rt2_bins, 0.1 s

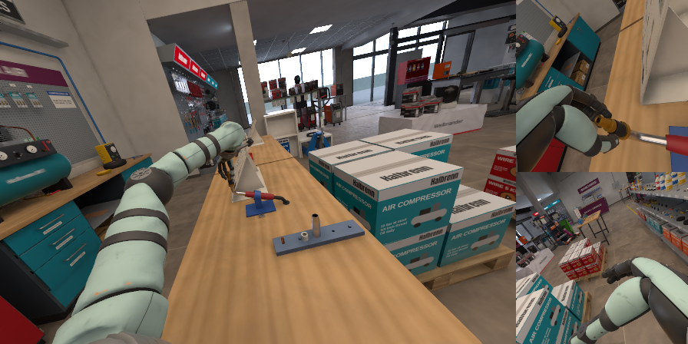R 385 -243 340, 73 58 -36, 57 -81 -14, 81, tips 13 -10 103, 18 89 104, 3 90 105. L 523 647 183, 1 -1 -100, 10 -100 1, 21, tips 12 -23 104, 21 -57 106, 4 -55 104. Base. Head 47 12. Camera 202 69 439, 59 72 -37, 71 -68 -19

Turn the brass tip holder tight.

0 128 128 128 128 128 128 0 128 128 128 128 128 128 128 128 128 128 128 128 128 128 128 199 128 126 129 127 131 128 129 129 129 128 128 128 128 128
